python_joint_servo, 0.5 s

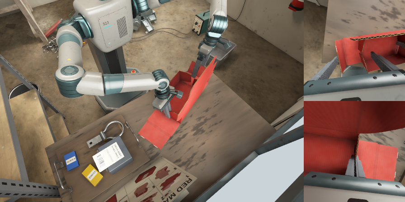R joints 103 24 -107 92 -92 69 -125, 702 -81 18, 27 7 -96, 24 -97 0, 3. L joints 119 41 -116 98 115 -71 64, 626 215 102, 6 -19 -98, 25 -95 19, 128. Torso joints 527. Base. Camera 939 -401 811, -39 33 -86, 64 77 0
right.servo_j([1.800, 0.424, -1.860, 1.612, -1.599, 1.202, -2.185])
right.gripper.move(0.003)
left.servo_j([2.074, 0.721, -2.024, 1.714, 2.006, -1.244, 1.118])
left.gripper.move(0.128)
torso.move(0.527)
base.move(0.000, 0.000, 0.000)

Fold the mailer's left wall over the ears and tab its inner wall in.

right.servo_j([1.791, 0.426, -1.865, 1.619, -1.608, 1.191, -2.177])
right.gripper.move(0.000)
left.servo_j([1.982, 0.590, -2.039, 1.656, 1.959, -1.116, 1.179])
left.gripper.move(0.124)
torso.move(0.525)
base.move(0.000, 0.000, -0.002)
